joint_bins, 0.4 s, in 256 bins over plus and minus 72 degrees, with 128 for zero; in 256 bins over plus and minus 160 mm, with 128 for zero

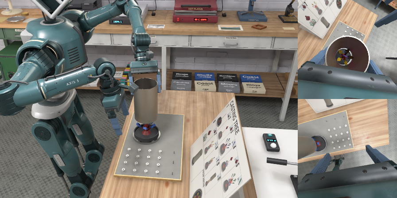R joints 123 83 -112 114 91 -88 31, 411 -401 244, 21 -1 -98, 0 -100 1, 110. L joints 116 -3 -114 80 -55 39 -5, 466 -188 250, 13 -54 -83, -96 -26 2, 99. Torso joints 481. Base. Camera 631 -1253 866, -12 85 -52, 99 13 -2

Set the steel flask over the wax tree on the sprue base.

128 128 128 128 128 128 128 255 128 127 126 128 129 126 128 199 128 128 128 128
